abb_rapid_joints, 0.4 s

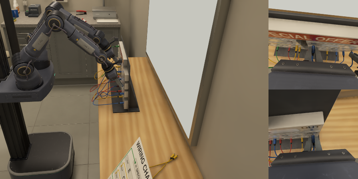R joints -16 42 -24 92 -9 17 5, 625 -225 195, 51 0 -86, -1 -100 0, 10. L joints -52 58 -41 78 -1 30 29, 628 -25 256, 56 1 -83, 0 -100 -1, 11. Torso joints 581. Base. Camera 491 -1545 950, 14 85 -51, 99 -15 4
T_ROB_R: MoveAbsJ [-15.7,42.4,-24.0,91.8,-9.1,16.7,4.8], vmax, fine, tool0;
T_ROB_R: g_MoveTo 10.4;
T_ROB_L: MoveAbsJ [-52.3,58.5,-40.6,77.6,-0.5,30.3,28.9], vmax, fine, tool0;
T_ROB_L: g_MoveTo 10.7;
Set_torso [581.2];
Set_base [0.0,0.0,0.0];

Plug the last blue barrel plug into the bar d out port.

T_ROB_R: MoveAbsJ [-15.2,43.3,-23.7,90.0,-8.9,17.1,4.8], vmax, fine, tool0;
T_ROB_R: g_MoveTo 0.0;
T_ROB_L: MoveAbsJ [-50.6,59.6,-40.1,74.7,-0.4,30.5,28.3], vmax, fine, tool0;
T_ROB_L: g_MoveTo 0.0;
Set_base [-0.1,0.0,0.0];
